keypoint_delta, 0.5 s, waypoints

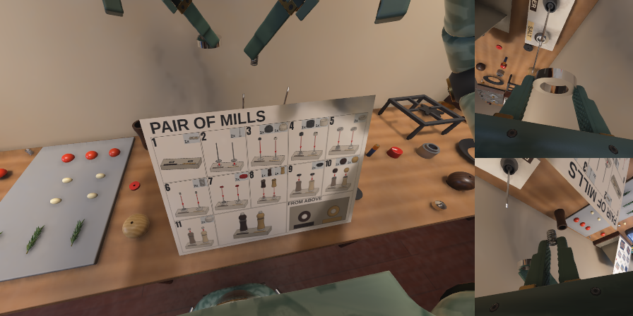R 28 89 293, -56 80 22, -37 0 -93, 11. L -61 103 409, 56 80 23, -38 0 92, 52. Base. Head -9 51. Camera 431, 0 77 63, 100 0 0

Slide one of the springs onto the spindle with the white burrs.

R500500501496500489504500509 L569589514533500450486500459 B500500500 E500500
